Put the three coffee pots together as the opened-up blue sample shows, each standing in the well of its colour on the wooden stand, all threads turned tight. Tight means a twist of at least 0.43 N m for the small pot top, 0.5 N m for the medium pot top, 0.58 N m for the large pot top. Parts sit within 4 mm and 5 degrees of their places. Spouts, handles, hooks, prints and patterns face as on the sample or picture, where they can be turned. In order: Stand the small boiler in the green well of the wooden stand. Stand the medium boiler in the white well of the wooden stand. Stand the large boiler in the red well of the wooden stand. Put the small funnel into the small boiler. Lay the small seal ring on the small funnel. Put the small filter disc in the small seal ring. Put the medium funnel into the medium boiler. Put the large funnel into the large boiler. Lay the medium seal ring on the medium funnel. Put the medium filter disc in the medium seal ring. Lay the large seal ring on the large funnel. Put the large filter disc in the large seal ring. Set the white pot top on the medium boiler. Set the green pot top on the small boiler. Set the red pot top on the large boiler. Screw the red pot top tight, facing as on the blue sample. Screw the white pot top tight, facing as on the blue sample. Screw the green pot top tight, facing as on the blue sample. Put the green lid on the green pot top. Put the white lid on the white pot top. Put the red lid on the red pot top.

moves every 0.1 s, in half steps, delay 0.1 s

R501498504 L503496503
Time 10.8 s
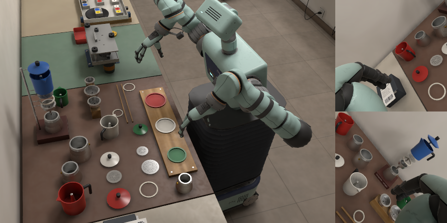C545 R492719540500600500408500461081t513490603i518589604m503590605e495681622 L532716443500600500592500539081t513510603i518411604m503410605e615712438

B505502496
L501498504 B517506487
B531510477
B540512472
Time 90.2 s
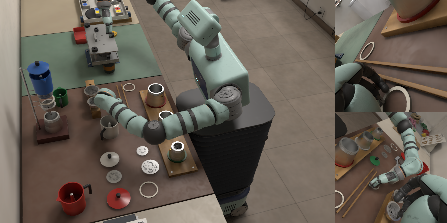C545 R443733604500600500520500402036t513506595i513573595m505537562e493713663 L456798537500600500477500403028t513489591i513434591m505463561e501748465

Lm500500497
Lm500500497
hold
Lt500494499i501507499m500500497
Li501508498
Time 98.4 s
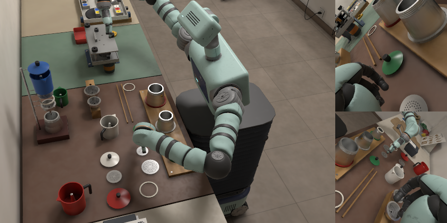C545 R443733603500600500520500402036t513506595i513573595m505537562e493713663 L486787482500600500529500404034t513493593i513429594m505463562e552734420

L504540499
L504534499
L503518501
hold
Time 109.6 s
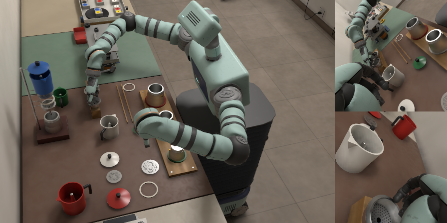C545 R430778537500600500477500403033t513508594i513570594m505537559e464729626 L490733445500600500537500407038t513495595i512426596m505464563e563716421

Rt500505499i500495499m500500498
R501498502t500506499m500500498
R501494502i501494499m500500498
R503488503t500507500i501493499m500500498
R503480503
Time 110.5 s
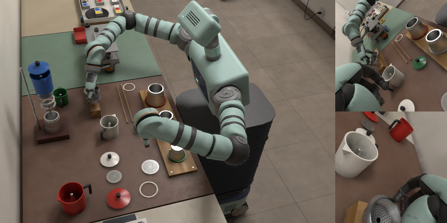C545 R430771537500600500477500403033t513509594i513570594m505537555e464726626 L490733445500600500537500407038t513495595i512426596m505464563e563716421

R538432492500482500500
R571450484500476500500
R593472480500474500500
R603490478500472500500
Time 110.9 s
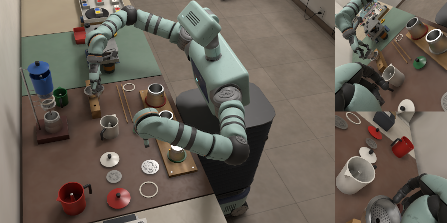C545 R438757535500600500489500401031t513510594i513569594m505538553e465720626 L490733445500600500537500407038t513495595i512426596m505464563e563716421

R607496476499472498500
R607498476499474498500t501508496i501493496
R602500476499474498500t500493498i500497499m500499509e496494478
R565498486499482498500t500497498i500495500
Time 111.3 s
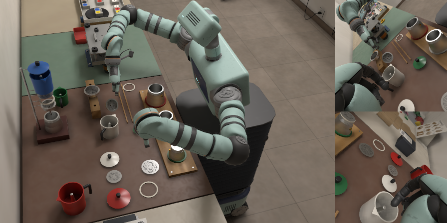C545 R460756529499600500509500400017t513519592i514559592m505538553e465718624 L490733445500600500537500407038t513495595i512426596m505464563e563716421

Rt500499500
Rt500501500i500496501 L501498504498500501500
Rt501503500i501495500m500500501
Rt501505500i501495500 L501496504
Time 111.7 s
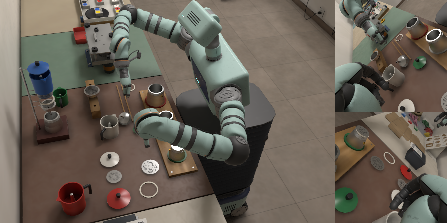C545 R468756527500600500517500402016t514518591i515554592m505537562e465717622 L490733445500600500537500407038t513495595i512426596m505464563e563715421

Ri501495500
Rt500505500i500495500
Rt500504500i500495500
Rt500504500i500495500
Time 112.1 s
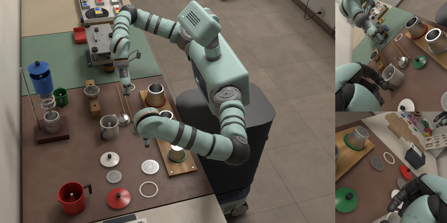C545 R468756527500600500517500402008t514522591i515548592m505536562e465717622 L490733445500600500537500407038t513495595i512426596m505464563e563715421

Rt501504500i501495500
Rt500504499
Rt500505499i500498499
R501494508t500505500
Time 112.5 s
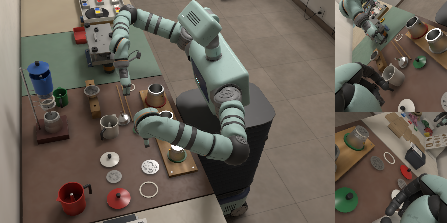C545 R468756527500600500517500401000t515527591i516543592m505536562e465717622 L490733445500600500537500407038t513495595i512426596m505464563e563715421

R494490524t500505500
R488486541t500504500
R482480560t500505500
R478476572500498500500t500505500
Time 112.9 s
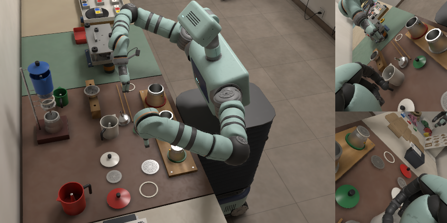C545 R467755531500600500517500401000t515532591i516543592m505536562e466717627 L490733445500600500537500407038t513495595i512426596m505464563e563715421

R475474585t500502499i500497499
R470470591i501496498m500500498
R469470593t501501498m500500497
R470470595
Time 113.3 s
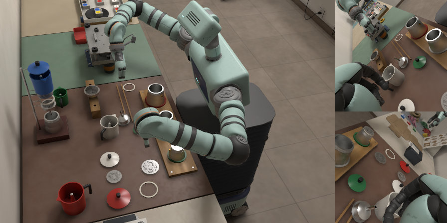C545 R461749549500600499518499402000t514534591i516543592m505536562e473716642 L490733445500600500537500407038t513495595i512426596m505464563e563715421

R470468595502498499500m500500497
R469468593i500498499 L503498501
R469470593
R469470593
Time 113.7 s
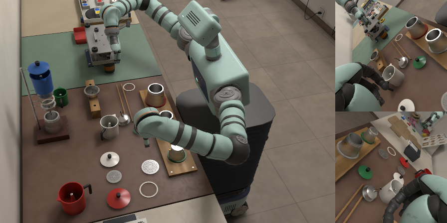C545 R454743570500600499519499402000t515533590i516542591m505537558e482715654 L490733445500600500537500407038t513495595i512426596m505464563e563715421

R469470593t500502499
R470470591
R472474584503498501500i500499499
R477478573
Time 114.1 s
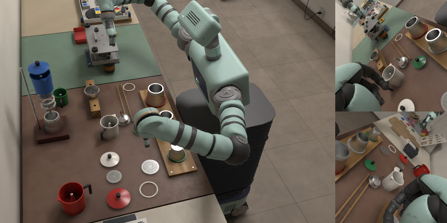C545 R447737590500600499519499402000t515533590i516542591m505537558e490714661 L490733445500600500537500407038t513495595i512426596m505464563e563716421

R483480556
R487484539500500500500
R495492519
R500496506
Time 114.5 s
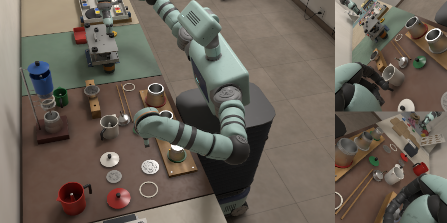C545 R443733603500600499520499402000t515533590i516542591m505537558e493713663 L490733446500600500537500407038t513495595i512426596m505464563e563716421

hold
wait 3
R502498499
hold
hold
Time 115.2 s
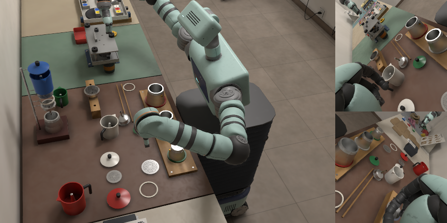C545 R443733604500600500520500402000t515533590i516542591m505537558e493713663 L490733445500600500537500407038t513495595i512426596m505464563e563715421

hold
Lt500500501i500499502
Lt500503505i500495506
Rt500501499 Lt502509508i500489508
Lt502513507i501488506
Lt501511503i501494503
Lt499505500i501497500
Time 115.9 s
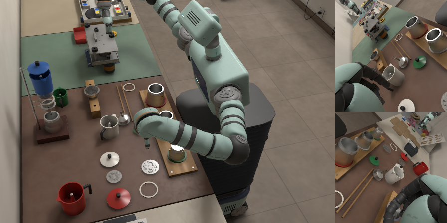C545 R443733603500600500520500402000t514533590i516542591m505537558e493713663 L490733445500600500537500407052t514504603i512414604m505464563e563715421

Lt498503500
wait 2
Rt500502499
Lt500499500i500501500
L501502515500502504500t500495502i500504501
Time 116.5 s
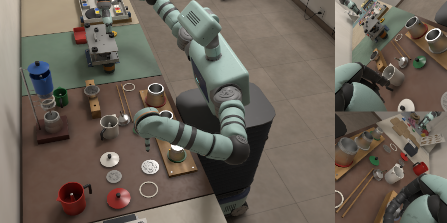C545 R443733603500600500520500402000t514533590i516542591m505537558e493713663 L490733445500600500537500407059t512511603i513413605m505464563e563715421

L498510533498506511500t500493501
L493520550495508515500t500491502i500503501m500500499
L490524564496508517500t500499500i500496499
L489530577498508516500t500497501i500498500
